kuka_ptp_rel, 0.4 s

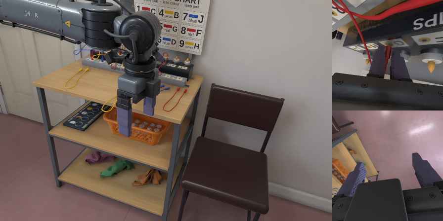R joints 19 -5 -16 71 2 -91 15, 524 -105 233, 0 0 -100, 0 -100 0, 94. L joints -5 60 -79 64 33 -33 126, 195 658 92, 46 55 -70, -79 61 -5, 16. Torso joints 695. Base. Camera 779 -523 564, -34 78 -52, 89 45 9

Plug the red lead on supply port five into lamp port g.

R: PTP_REL {A1 0.04, A2 -0.04, A3 -0.02, A4 -0.12, A5 0.01, A6 0.09, A7 0.02}
L: PTP_REL {A1 0.35, A2 1.24, A3 0.68, A4 1.12, A5 -3.20, A6 1.02, A7 0.94}
L: GRIP(25.2)
